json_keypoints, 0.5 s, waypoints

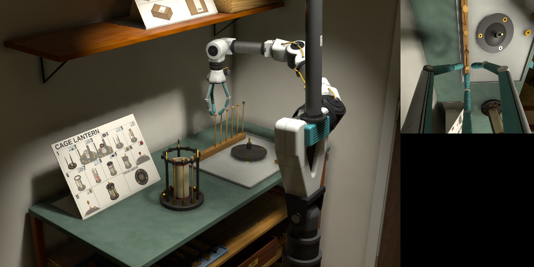R 653 -353 206, 0 1 -100, -82 57 1, 24, tips 0 -18 199, 16 9 199, -16 9 199. Base. Camera -777 1592 1108, 57 -73 -38, -79 -61 0
{"arm": {"points": [653.0, -354.0, 326.4, 670.9, -365.4, 206.3, 634.8, -340.6, 206.6], "thumb": [0.0, -18.2, 199.0], "index": [15.7, 9.3, 199.1], "middle": [-16.2, 8.8, 199.1]}, "base": [0.0, 0.0, 0.000]}

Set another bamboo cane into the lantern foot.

{"arm": {"points": [652.9, -354.7, 318.4, 669.5, -365.1, 198.4, 637.0, -342.8, 198.4], "thumb": [0.0, -15.2, 199.0], "index": [13.7, 7.8, 199.1], "middle": [-13.2, 7.3, 199.1]}, "base": [0.0, 0.1, 0.000]}
